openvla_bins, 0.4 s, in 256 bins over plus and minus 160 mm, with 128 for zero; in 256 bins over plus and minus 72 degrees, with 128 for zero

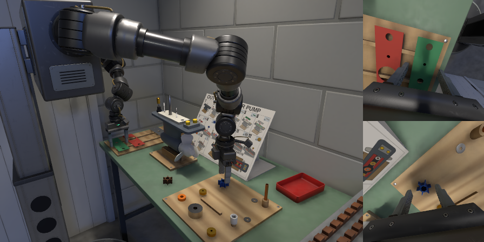R 164 206 938, 4 94 33, 16 32 -93, 58. L -331 114 1305, 3 94 33, -82 22 -53, 74. Base. Camera 560, -3 -94 -34

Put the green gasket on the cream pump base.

128 128 128 128 128 128 134 128 132 129 128 128 128 171 128 128 128
